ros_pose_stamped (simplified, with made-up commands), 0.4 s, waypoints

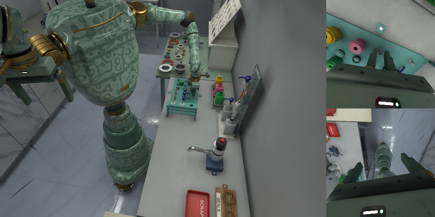R 279 -361 522, 0 0 -100, -72 -69 0, 110. L 328 417 29, 0 1 -100, 64 -77 -1, 21. Base. Camera 782 -453 880, -44 53 -72, 78 63 -1
right_pose: {position: {x: 0.2786, y: -0.3609, z: 0.5220}, orientation: {x: -0.919, y: 0.393, z: 0.000, w: 0.003}}
right_gripper: {position: 0.1100}
left_pose: {position: {x: 0.3284, y: 0.4172, z: 0.0292}, orientation: {x: -0.941, y: -0.339, z: -0.004, w: 0.004}}
left_gripper: {position: 0.0210}
base: {forward: 0.0000, left: 0.0000, turn_left: 0.000}

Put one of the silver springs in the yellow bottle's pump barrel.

right_pose: {position: {x: 0.2795, y: -0.3611, z: 0.5216}, orientation: {x: -0.919, y: 0.393, z: 0.000, w: 0.003}}
left_pose: {position: {x: 0.3279, y: 0.4176, z: 0.0285}, orientation: {x: -0.941, y: -0.338, z: -0.004, w: 0.004}}
left_gripper: {position: 0.0080}
